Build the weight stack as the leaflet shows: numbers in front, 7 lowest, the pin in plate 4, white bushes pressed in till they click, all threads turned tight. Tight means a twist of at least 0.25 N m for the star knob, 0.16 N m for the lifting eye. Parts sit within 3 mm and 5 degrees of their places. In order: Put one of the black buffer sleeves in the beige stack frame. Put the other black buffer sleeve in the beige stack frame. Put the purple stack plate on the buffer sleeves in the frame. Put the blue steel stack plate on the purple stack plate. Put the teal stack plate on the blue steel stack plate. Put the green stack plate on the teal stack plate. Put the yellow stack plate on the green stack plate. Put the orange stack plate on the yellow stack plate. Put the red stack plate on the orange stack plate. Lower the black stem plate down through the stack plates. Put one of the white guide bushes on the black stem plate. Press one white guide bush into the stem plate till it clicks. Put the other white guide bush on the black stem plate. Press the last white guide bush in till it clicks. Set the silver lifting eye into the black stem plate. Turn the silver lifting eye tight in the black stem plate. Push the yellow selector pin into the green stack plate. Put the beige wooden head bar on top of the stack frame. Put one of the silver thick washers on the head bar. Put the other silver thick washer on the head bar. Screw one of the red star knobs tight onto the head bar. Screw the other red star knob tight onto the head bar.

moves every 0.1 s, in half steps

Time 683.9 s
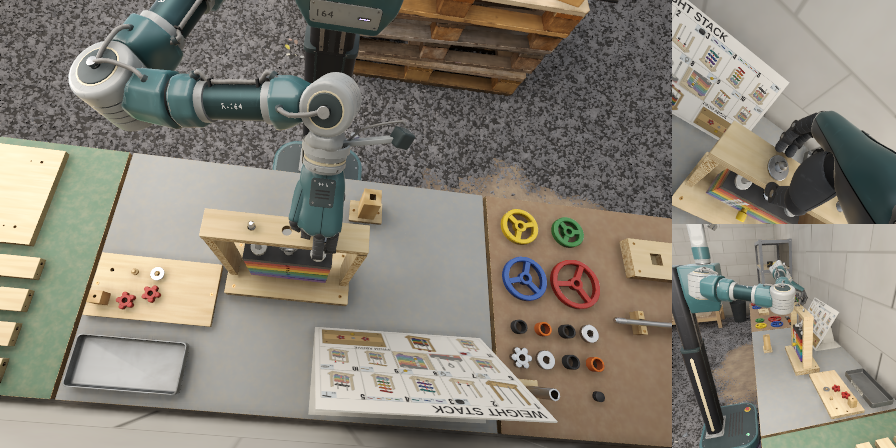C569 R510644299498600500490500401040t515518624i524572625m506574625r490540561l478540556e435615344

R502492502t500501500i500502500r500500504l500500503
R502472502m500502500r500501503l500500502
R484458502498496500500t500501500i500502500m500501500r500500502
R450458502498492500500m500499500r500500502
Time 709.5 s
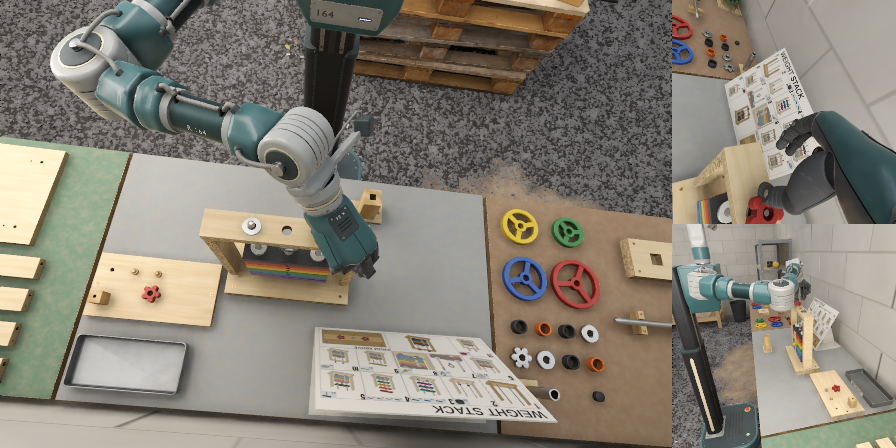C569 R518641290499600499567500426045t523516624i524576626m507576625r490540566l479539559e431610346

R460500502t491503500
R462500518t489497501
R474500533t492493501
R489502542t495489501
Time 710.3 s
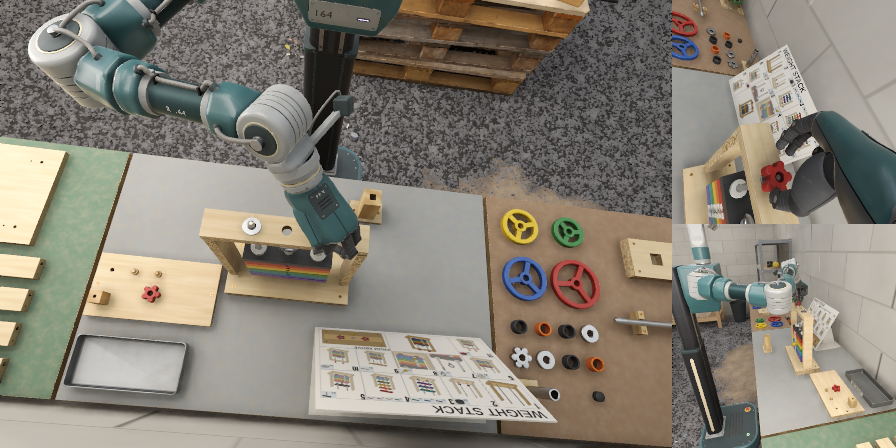C569 R513641298499600498567499426048t508513624i524576626m507576625r490540566l479539559e425610351

R540502495t509498501e526502481
R532500480t507503500e528500481
R521502471t505507500
R504500465t503510500
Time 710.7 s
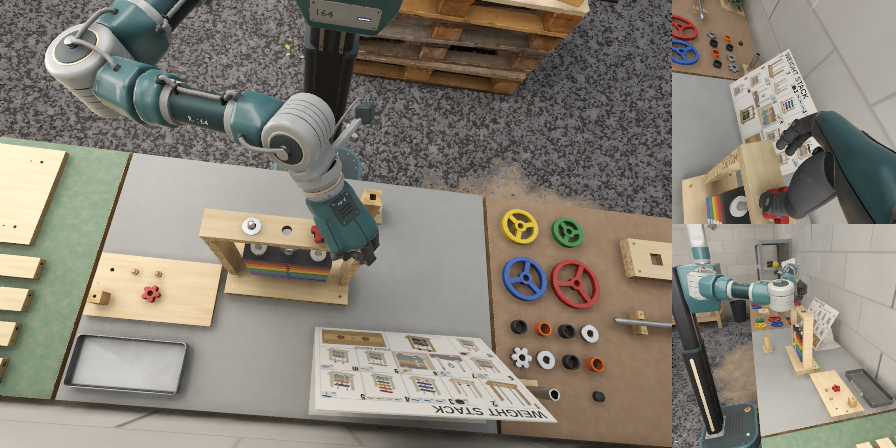C569 R519641294499600499567500426053t518508625i524576626m507576625r490540566l479539559e431610346

R488500467t500511500
R473500473t496510499
R464500486t493507499
R460500502t491502500
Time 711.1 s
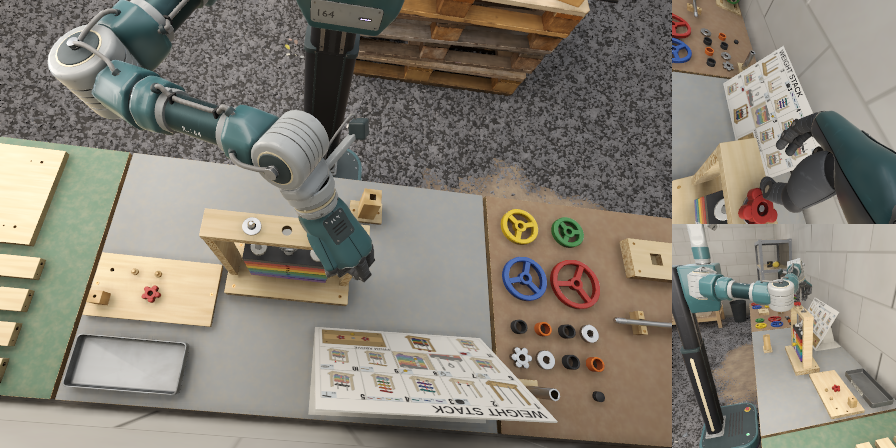C569 R516642289499600499567500425037t522524623i524576626m507576625r490540566l479539559e430610347

R462500520t490497501
R474500535t493493501
R491502541t495489501
R509502545t500485502
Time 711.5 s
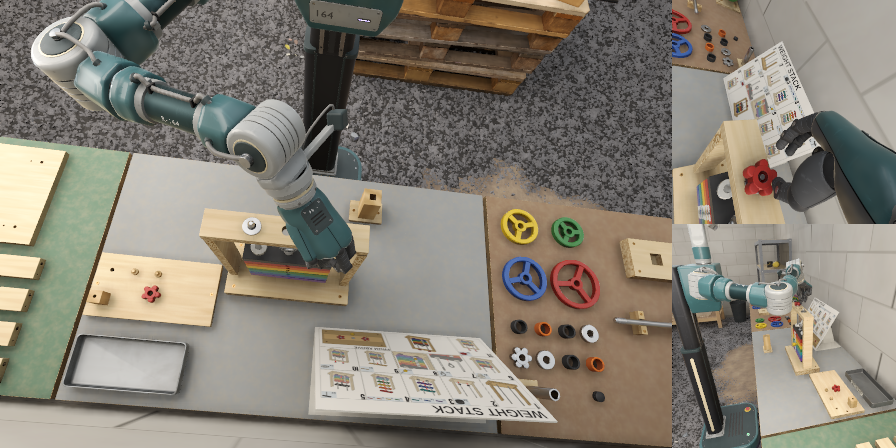C569 R509641293499600498567499425035t509526623i524576626m507576625r490540566l479539559e424611351

R517502540t504487501
R516502530t507490501
R504504520t509493501
R491504509t508498501
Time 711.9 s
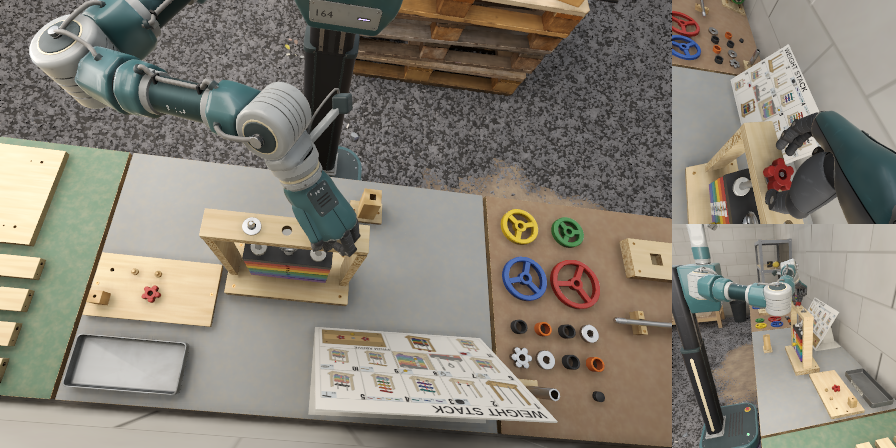C569 R511642299499600499567500426049t514512624i524576626m507576625r490540566l479539559e423611352

R484504504t502503500
Rt500505500
Rt499505500
hold
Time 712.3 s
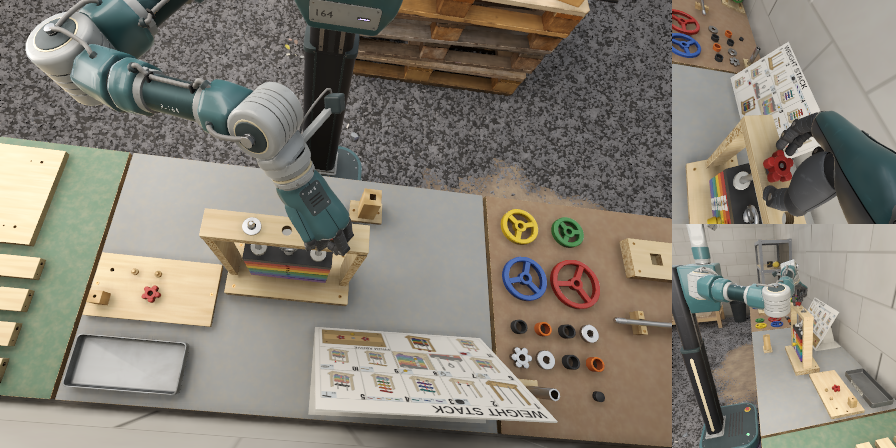C569 R509642299499600499567500426045t516516625i524576626m507576625r490540566l479539559e422611353

hold
R502500500500474500500
R502500500500446500500
R500500500500434500500
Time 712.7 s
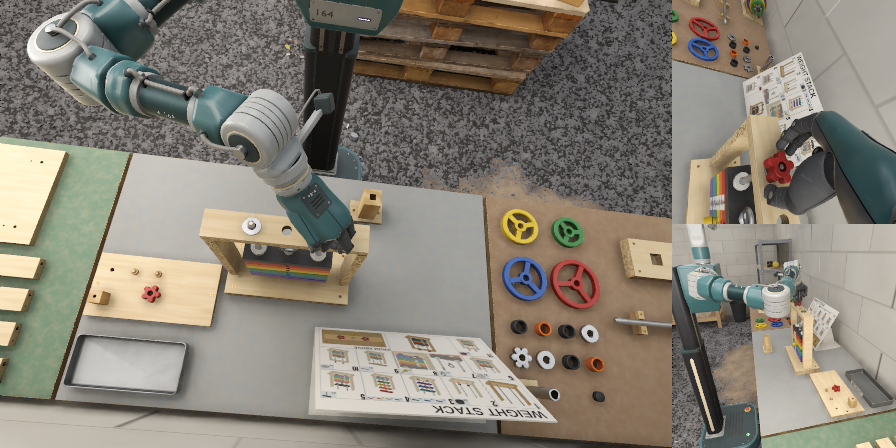C569 R509643299499600499580500439044t516517625i524576626m507576625r490540566l479539559e422612353

R502500502500438500500
R502498502500462500500e506500495
R502500502500486500500
R502498502
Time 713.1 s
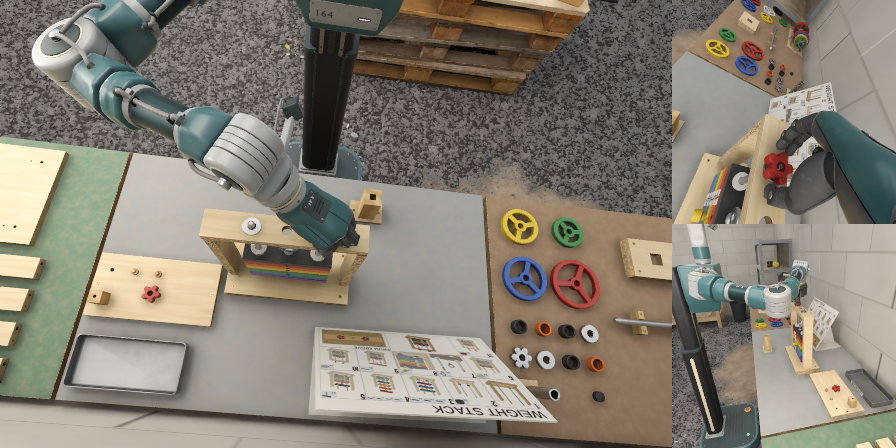C569 R509642299500600499594500465044t516517625i524576626m507576625r490540566l479539559e423613352

Rt499503500i500497500m500497500
Rt499508500i500491500m500491500
Rt500512500i500489500m500488500
Rt501506499i499497499m500498499
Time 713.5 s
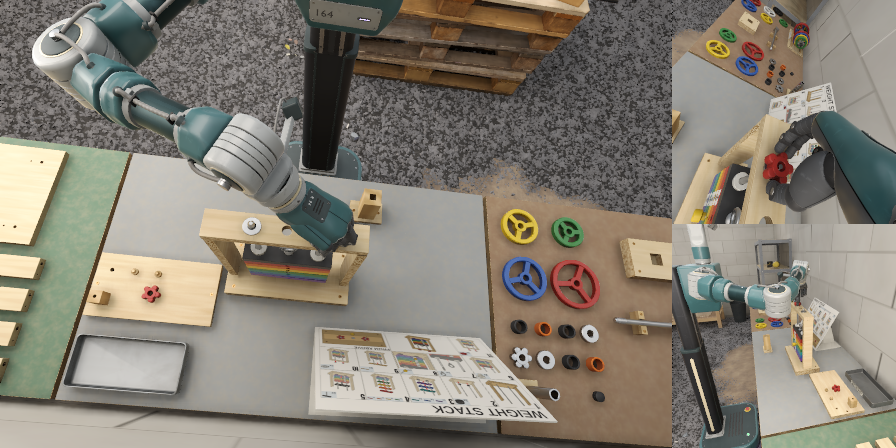C569 R509642299500600499594500465031t515524625i524569626m507570626r490540566l479539559e423613352

Rt502516496i499494498m499493497r500500498l500500498
R500500504t503530488i498487495m499487493r500500497
R502498504500506500500t503526490i498487496m499487495l501500497
R504498504500538500500t503528489i498486496m500485494r500500497
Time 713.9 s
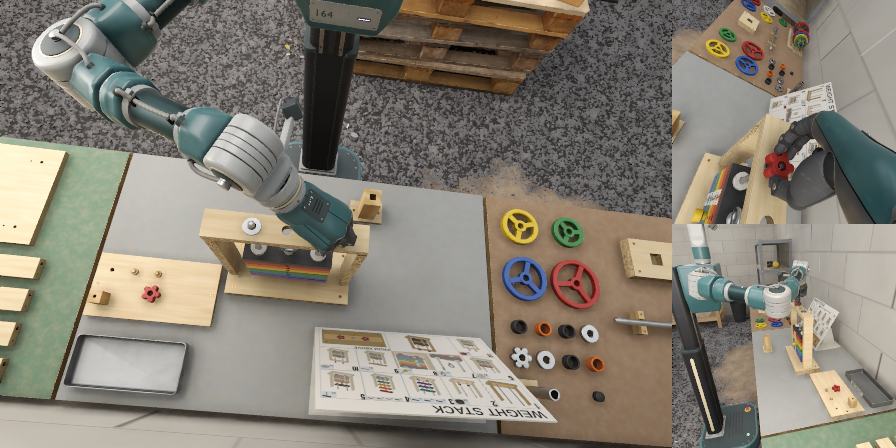C569 R509643299500600499593500464025t514528623i524567625m506570625r490540563l479539557e423613352

R504498504500572500500t504531487i498484495m500483493r500500497l501500498
R504498502500590500500t505530487i498485495r500500497l500500498
R506498501500594500500t507531487r500500497l500500498
R506498499500596500500t509534484i496483494m499482492l500500498
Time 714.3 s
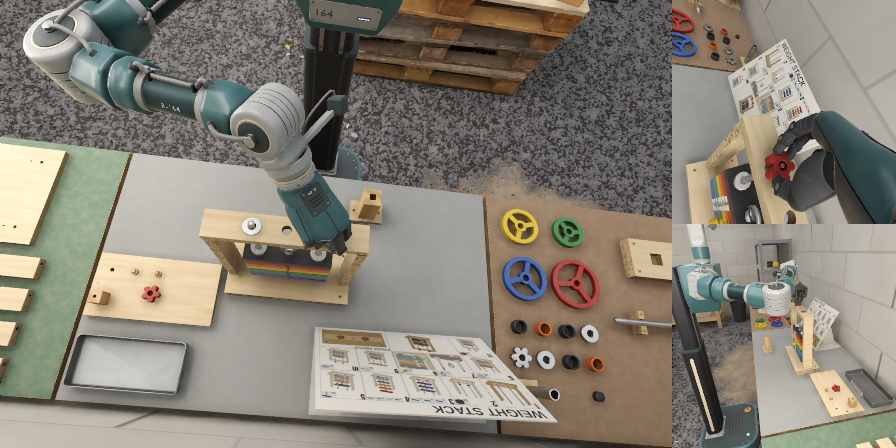C569 R509643299500600500564500423023t511529623i525566624m506569624r490540561l479539555e422610353

R506498497500596500500r500501497l500501498
R506496495500596502500t511539482i495478493m500480492l500501498
R504496496500590502500t513539482e566484456
R500494496500558502500t517539481m500479492r499501499l500501499
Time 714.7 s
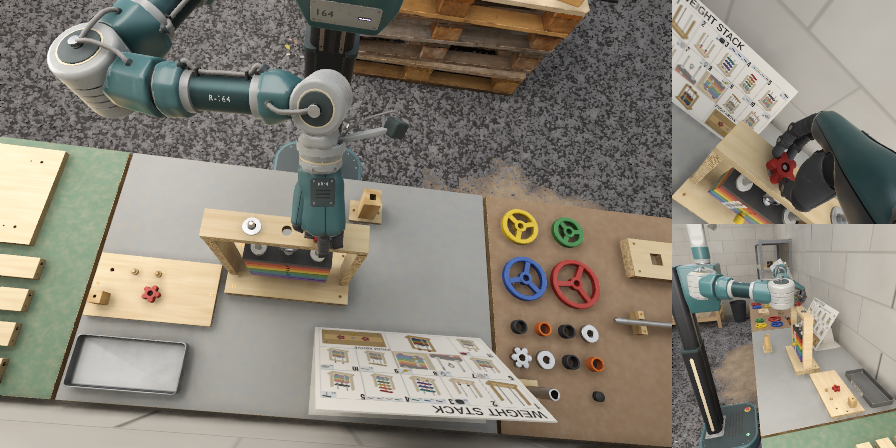C569 R511643299500600500495500400018t500531621i526562624m506567624r491541557l479540552e433608345

R498496498500526502500t522540482m499477491
R496496500t524535485i495485494m499479492l500501499
Rt525532488i496488495m499481493r500501499
Rt518523494i497491497m499486496
Rt507508499i498497499m499495499
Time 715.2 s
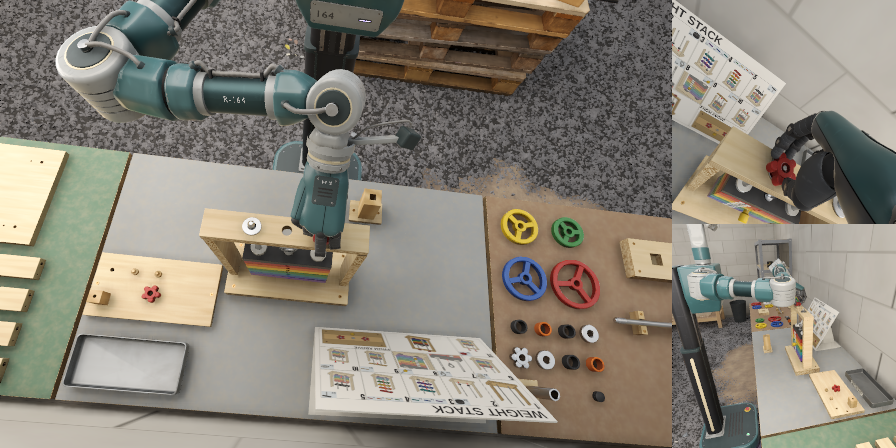C569 R511643299499600499486499401016t499532621i527560624m507567625r490542556l478542551e435607344

Rt499500500i499500500m499500500r500499501l500500501
Rt500499500i499501500m500501500
Rt501499500i499502500m500502500
Rt502498500i499503500m500502500
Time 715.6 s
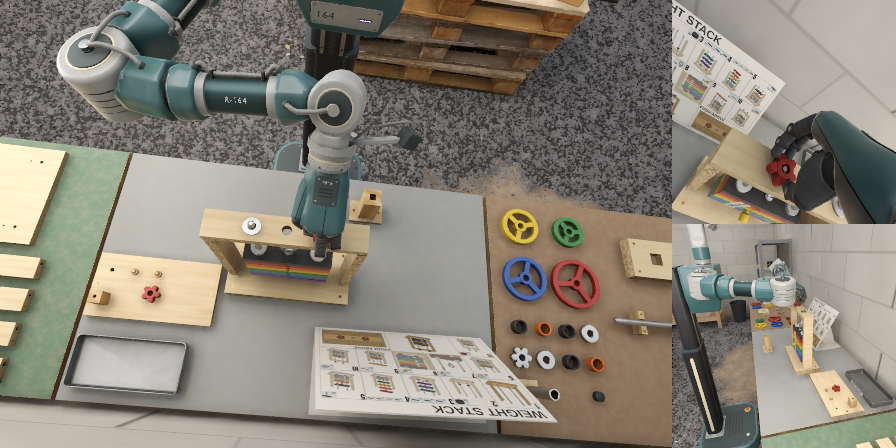C569 R511642298499600499485499401020t496530621i527561625m507568625r490541557l478542552e435607343

Rt505493501i500507500m500506500r500500501l500499501
Rt512486502i499514500m500512499r500500503
Rt518484503i498517500m499512500r500499504l501498503
Rt518489502i496513500m499505500l501499503
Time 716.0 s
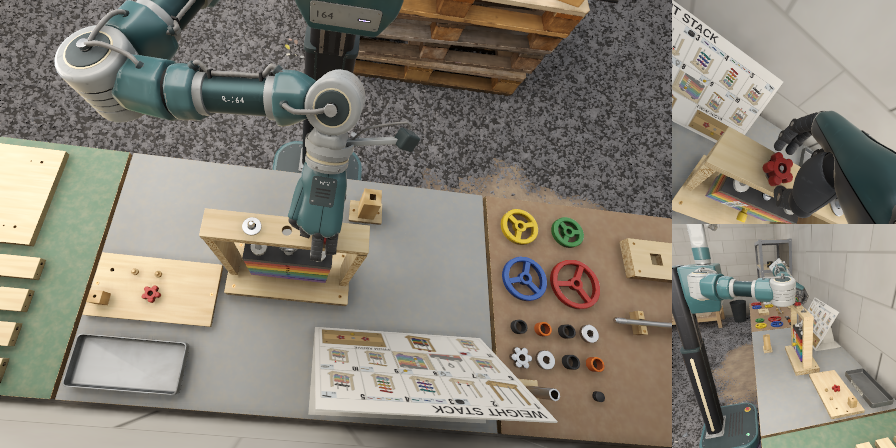C569 R509642298499600500484500401045t508517623i526575625m507580625r490541560l478540553e435607344

Rt508498501i498503500m500499500r500501504l501498503
Rt501503500i499498500m500496500r500500504l501499503
Rr500501503
Rt499502500i500498500r500500502l500500502
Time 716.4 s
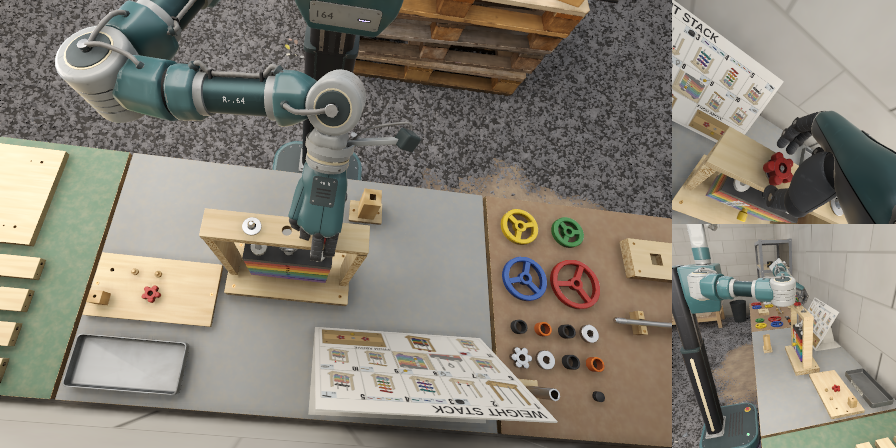C569 R510642298499600500484500401047t515516624i524578625m506578625r490541565l479538558e435607343

R500496502m500499500r500500502
R500478502l500500501
R494462499l500500501
R464468486
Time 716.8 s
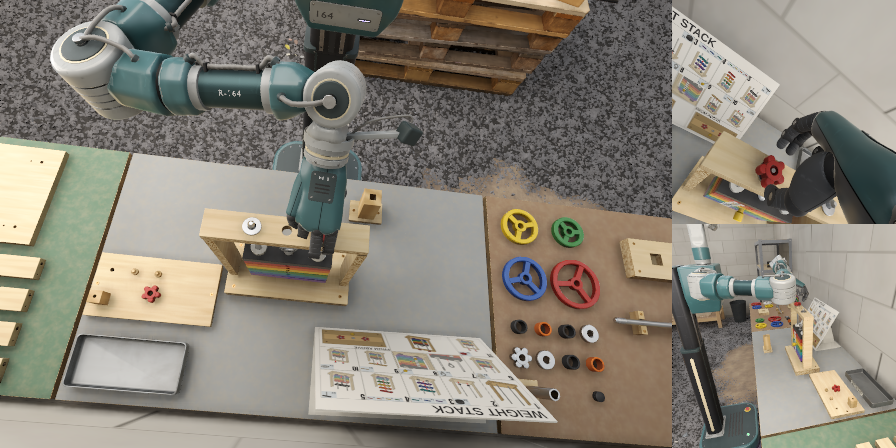C569 R508637298499600500484500401046t515516624i524577625m506577625r490540566l479538559e435605343

R431486474
R407498464
R401506461e437504547
R401510461e437506551
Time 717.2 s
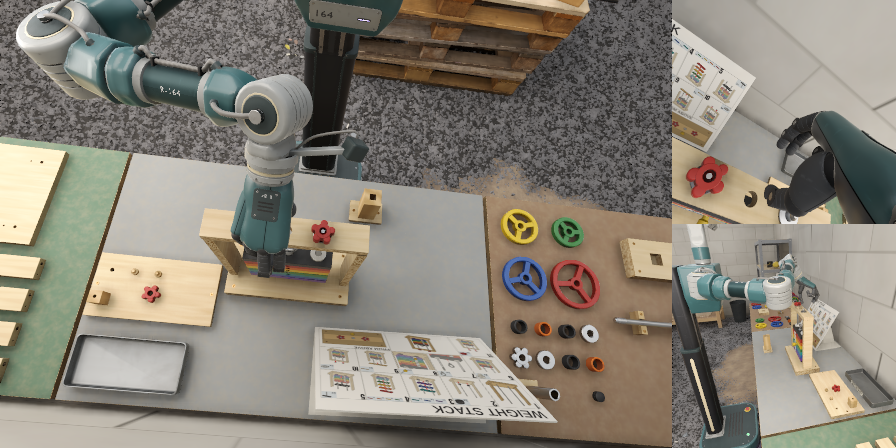C569 R488637290499600500484500401046t515516624i524577625m506577625r490541566l478538559e423605351

R401514463e447506548
R401518465500498500500e449508550
R400524467
R402534471498496500500
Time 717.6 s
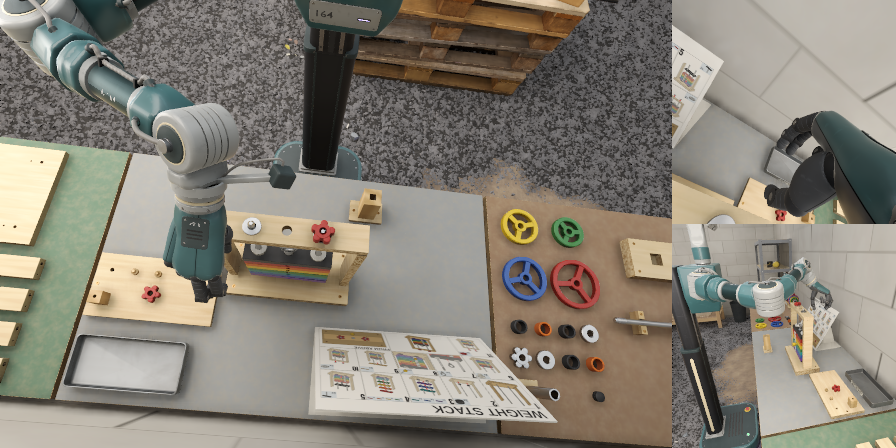C569 R467642282499600501485501401046t515516624i524577625m506577625r490541566l478538559e413607362

R405546477498494502500
R410556486498494502500
R417566493500494500500
R426576500500492500500
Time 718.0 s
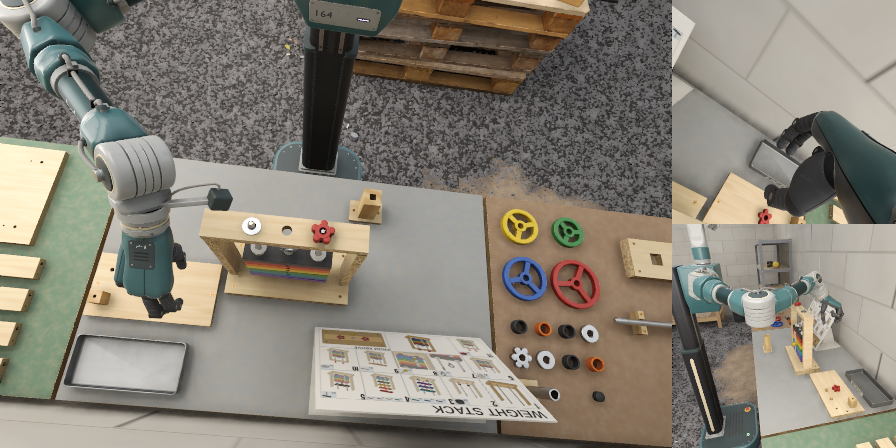C569 R447655279499600501490501400046t515516624i524577625m506577625r490541566l478538559e406612371

R430584506498490500500e477520545
R437590511498488500500
R441592515498488500500
R445594516500490500500
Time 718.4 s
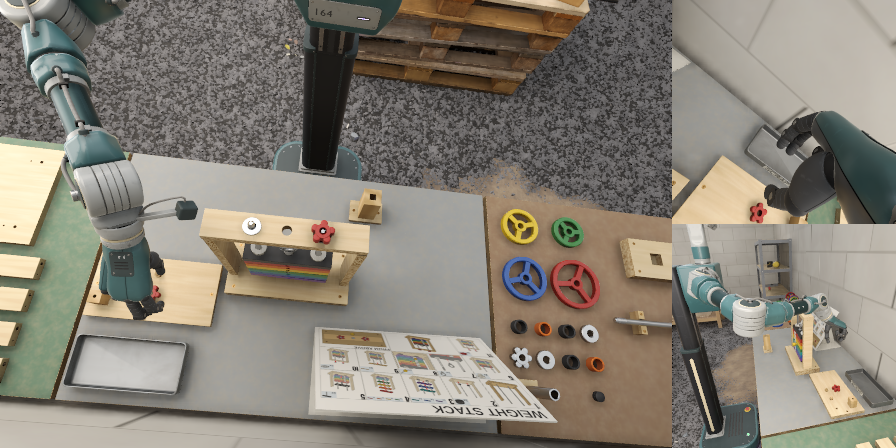C569 R433675282498600500499500400046t515516624i524577625m506577625r490541566l478538559e401617380

R445592516500490500500
R445594516498488500500
R445594516498488500500
R446594518500490500500e502520504
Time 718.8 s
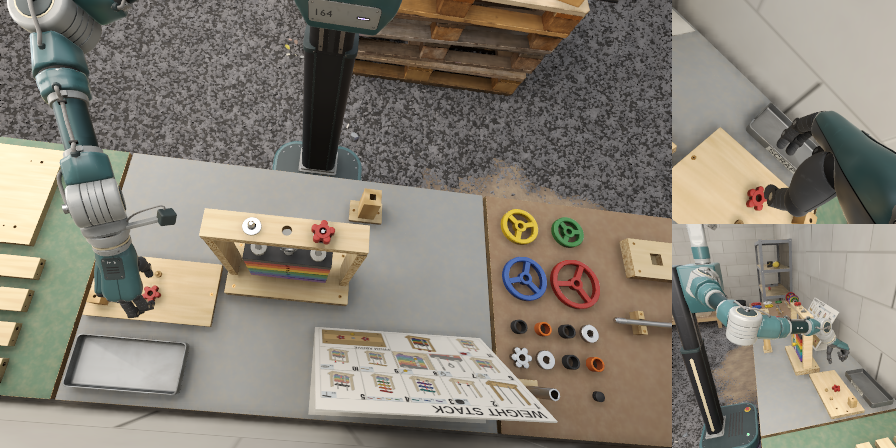C569 R423692285498600500507500400046t515516624i524577625m506577625r490541566l478538559e400622385

R449592516500490500500
R461586512498492502500
R475578509498494502500
R487560506
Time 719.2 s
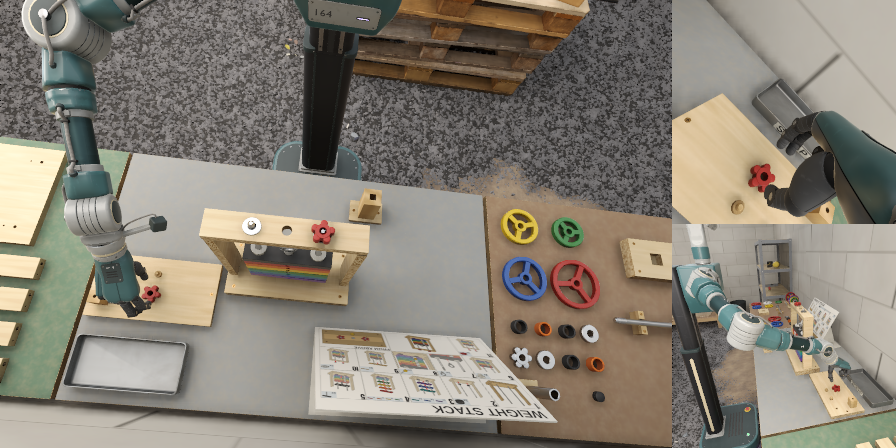C569 R413713287498600500513500401046t515516624i524577625m506577625r490541566l478538559e402627384

R496542504
R500522504500500500500
hold
hold
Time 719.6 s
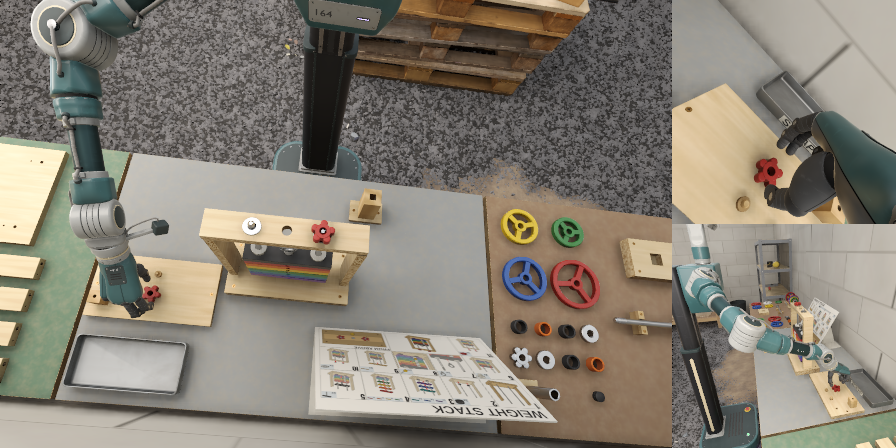C569 R413717287498600500513500401046t515516624i524577625m506577625r490541566l478538559e404630383

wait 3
R504496502
hold
hold
R502496502
hold
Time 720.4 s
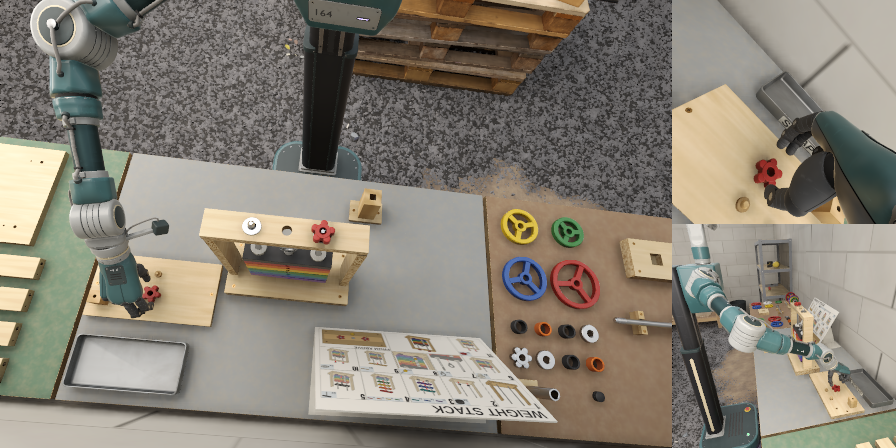C569 R413717287498600500513500401046t515516624i524577625m506577625r490541566l478538559e404630383

R502500502
R504512504
R504526504
R504532504
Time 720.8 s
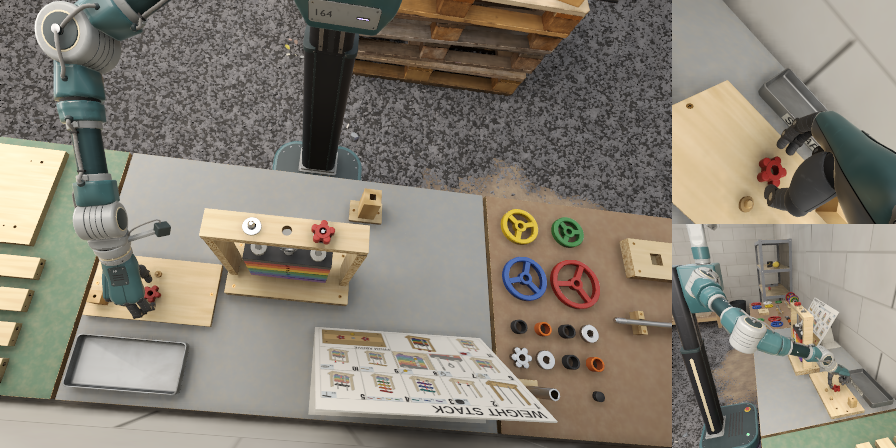C569 R413721287498600500513500401046t515516624i524577625m506577625r490541566l478538559e405632383

R502528504
R502514504
R502504504
hold
Rt500502500i500498500m500498500
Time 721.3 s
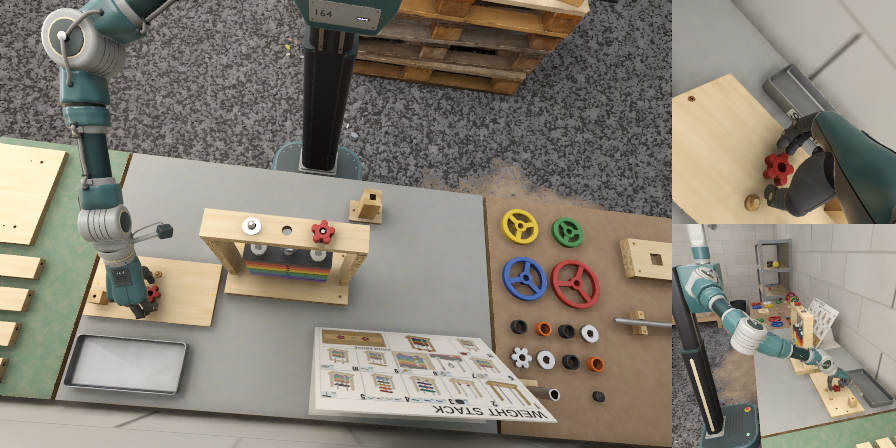C569 R413724288498600500513500401046t515516624i524577625m506577625r490541566l478538559e406634382

Rt500508500i500493500m500492500
Rt500511500i500489500m500489500
Rt500511500i500490500m500488500
Rt500506500i500491500m500499500
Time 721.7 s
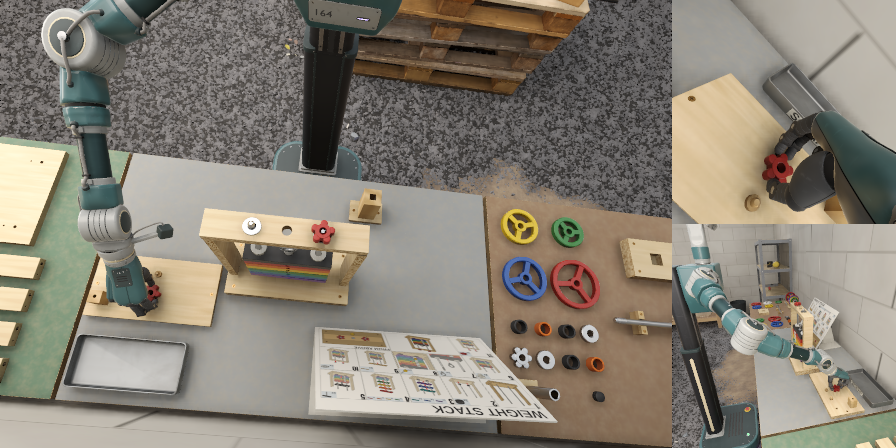C569 R413724288498600500513500401030t515524624i524569625m506569625r490541566l478538559e406634382

Rt501508498i499500500m500497498r500500499l501501499
Rt502519494i499496498m499492496r500500497l501501498
Rt502519494m499490496l501501497
Rt501515495i499494498r500500497
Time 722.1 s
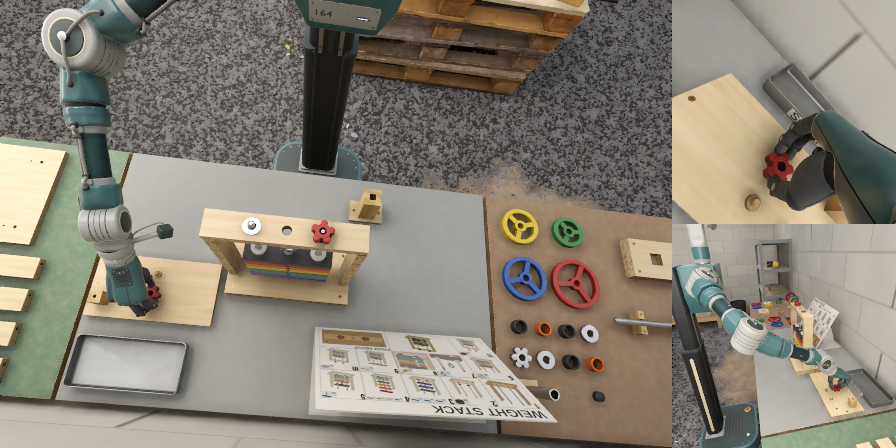C569 R413724288498600500514500401026t516527624i524567625m505570625r490541564l479539557e406634382

Rt500516496i499491498m500487496r500500497l500500498
Rr500500497l500500498
Rr500500497l500500498
Rt500518495i499495499r500500497l500501498
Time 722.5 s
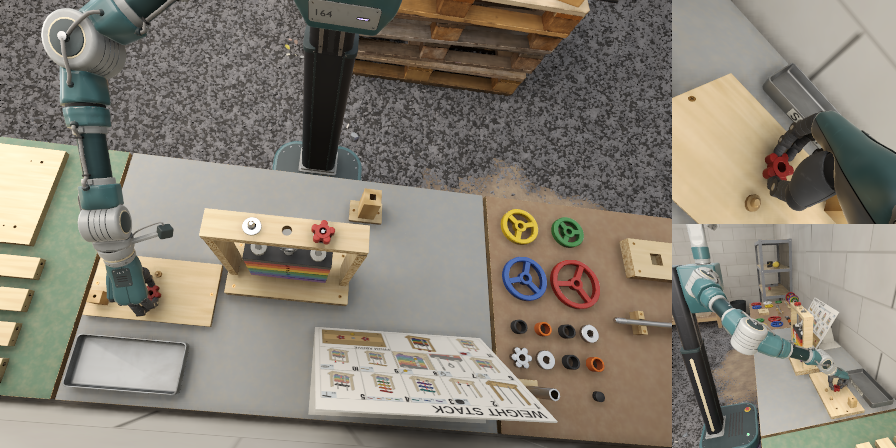C569 R413724288498600500514500401025t516526624i524564624m505568625r490540561l479540554e406634382

R504494502
R504476502500498500500r500501497l500501498
R506456503500496500500
R516434502500490500500
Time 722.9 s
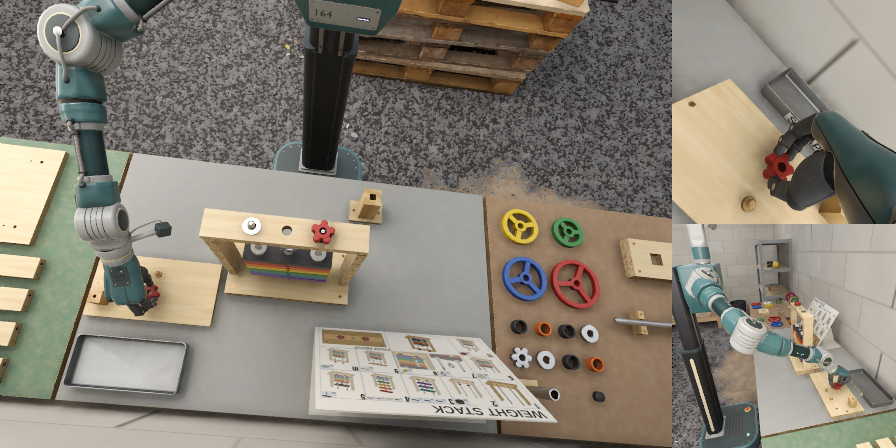C569 R413720288498600500515500401025t515527624i524565625m505569625r490541557l478541552e405632383

R532420502500482500500r499501499l500501499e481462510
R545408503500474500500t501519494i498494498m501487495e483460506
R555402504500468500500t501522493i498493498m501486495
R559400503500466500500t501524492i498491497m500484494r500501499
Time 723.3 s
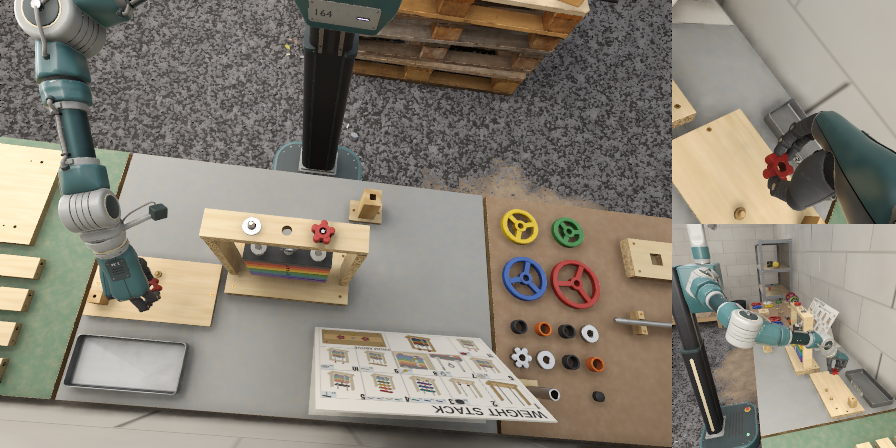C569 R421701288498600499532500405025t515527624i524565624m506569625r490542557l478542551e401624385

R559400503500464500500t501525491
R559400503500464500500m500483493
R559400503500464498500
R559400503500464498500
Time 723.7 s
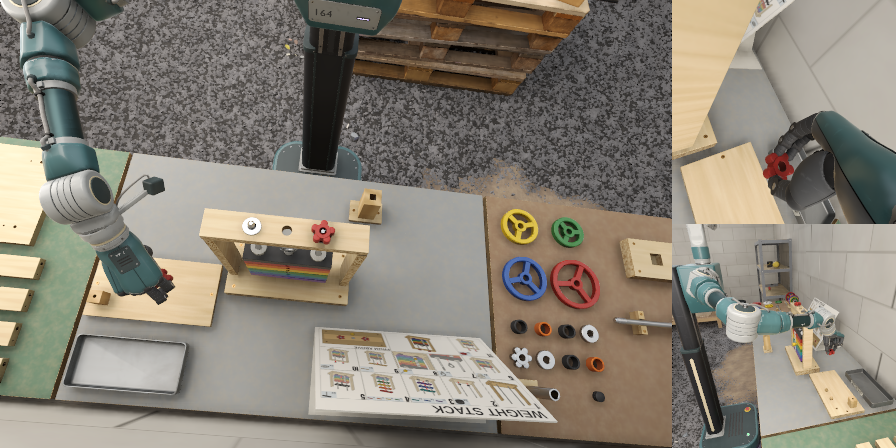C569 R433681288499600499555500417024t515528624i524564624m506569625r490543556l478542551e400619385

R559400501500464500500e505476477
R559402503500466500500e507472473
R559402503500466500500e511472469
R559400503500464498500t501521493i499493498m500484494
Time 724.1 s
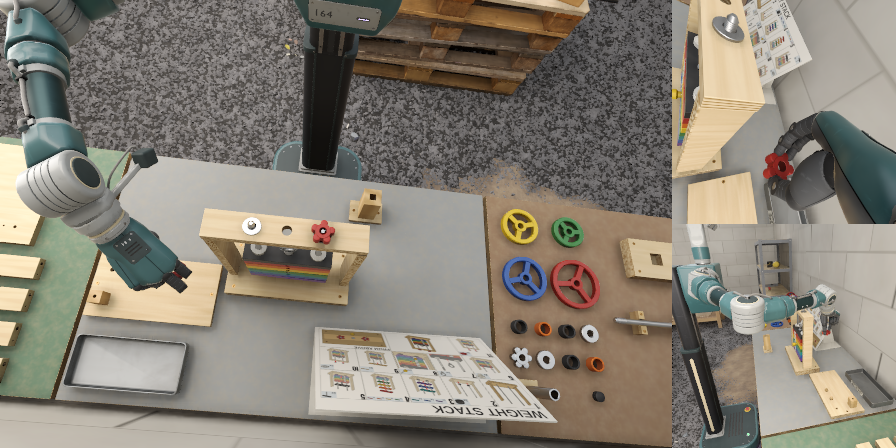C569 R445660288499600498575499433024t515528624i524564624m506569625r490543556l478542551e401613380

R559402503500464498500t501523492i498492497
R561414509500464500500t501524491i498491497m500483493
R562424517500464500500
R561440525500462500500t500517495i499495499m500486495
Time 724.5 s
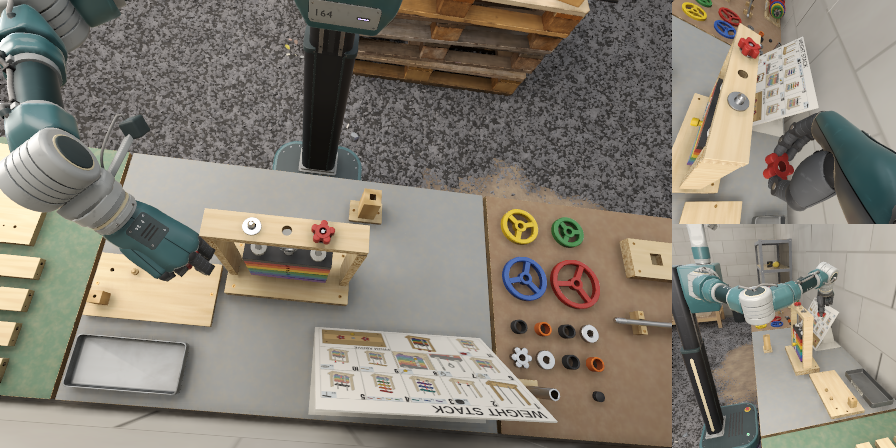C569 R458642289501600497590498456024t515528623i524564624m506569625r490543556l478542551e405609372

R562456531500462500500t500516496m500487495
R565470539500462500500e515488476
R565478543498462500500
R561484543498462500500
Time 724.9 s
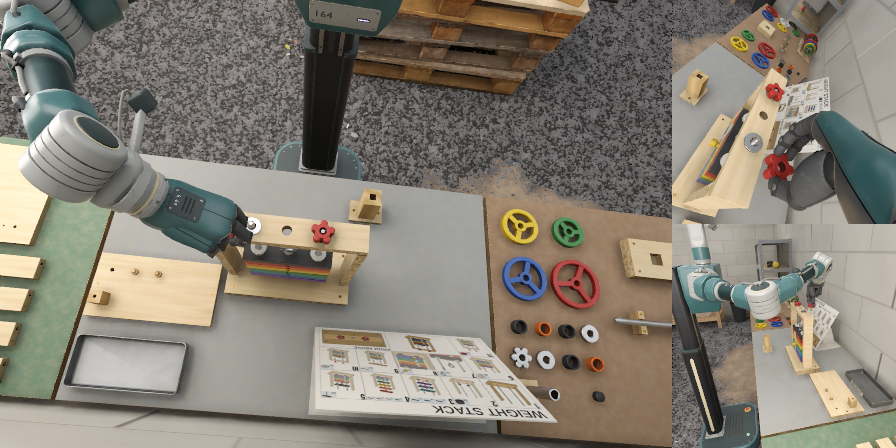C569 R471634296501600497598498482025t514527624i524564624m505568625r490543556l478542551e408606367

R555492540500466500500t501518495i499496499
R539510528500476500500
R522522516500488500500
R509518507
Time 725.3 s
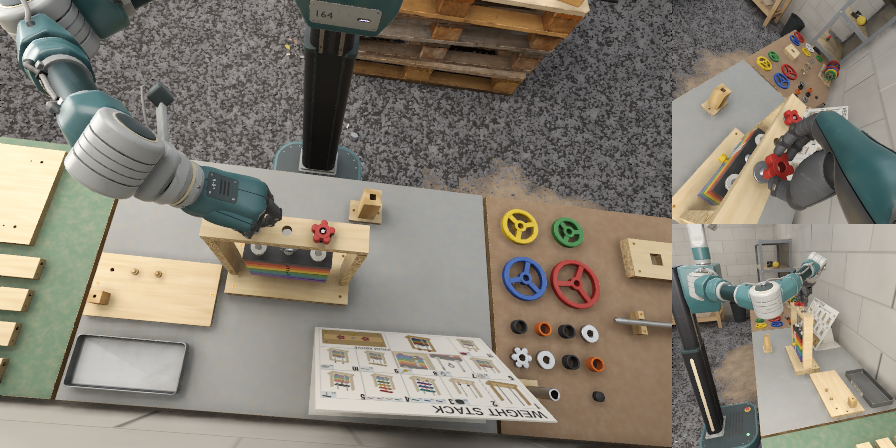C569 R479636302502600497600498501025t514527624i524564625m505569625r490543556l478542551e411608364

hold
hold
hold
R504504502504500502500
R504510500507502505500
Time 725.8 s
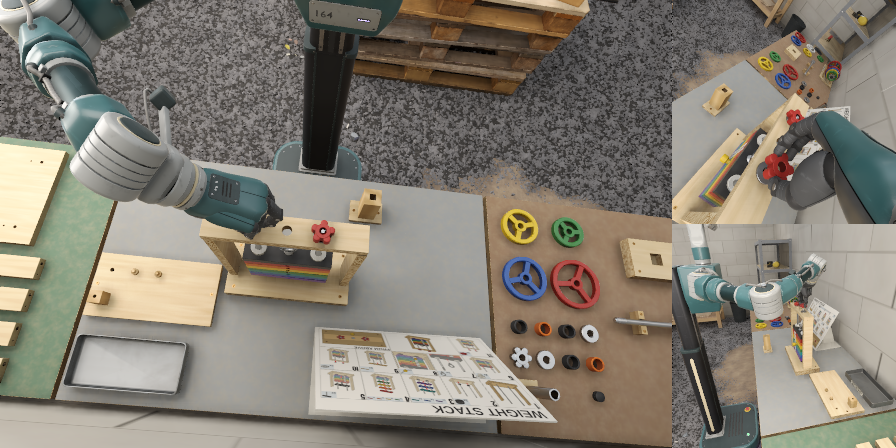C569 R479637302502600497600498501025t514527624i524564625m505569625r490543556l478542551e411608364

R504514500
R502514502502500502500
R502514504
R502512502500508500500
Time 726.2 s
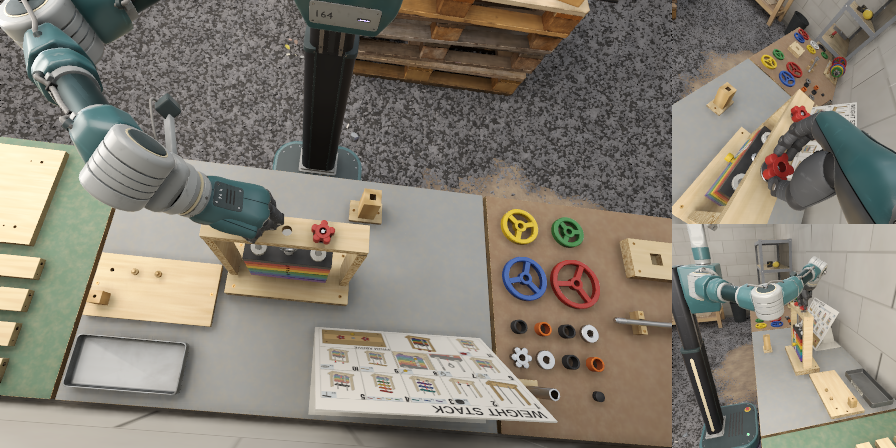C569 R480640302500600501600500500025t514527624i524564625m505569625r490543556l478542551e412609363

R502508502500546502500
R502502502500588502500t501519494i498495498m501487495
R502502502500602500500t501522493i498494498m500485494e462482553
R502502502498600500500t502524492i498492498m500484494
